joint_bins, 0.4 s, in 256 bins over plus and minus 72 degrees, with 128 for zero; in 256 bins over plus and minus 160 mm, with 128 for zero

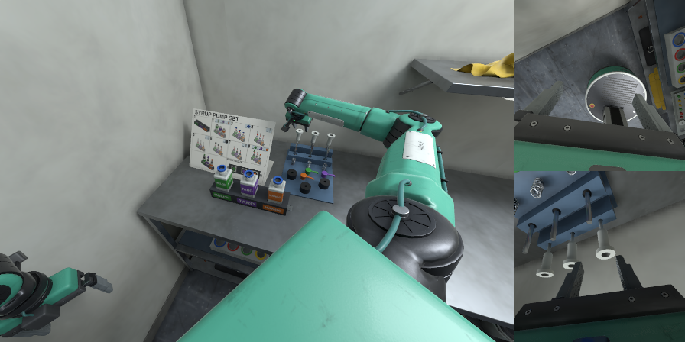R joints 71 79 -72 91 -129 85 -94, 565 -706 193, 17 -55 -81, 96 29 0, 52. L joints 53 53 -60 129 73 -102 68, 437 232 119, 0 0 -100, 0 -100 0, 110. Torso joints 679. Base. Head -40 44. Camera 118 -54 633, 55 -46 -70, -64 -77 0

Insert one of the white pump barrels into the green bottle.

125 129 127 123 124 113 116 120 128 128 128 128 128 128 128 255 128 128 128 128 128 128
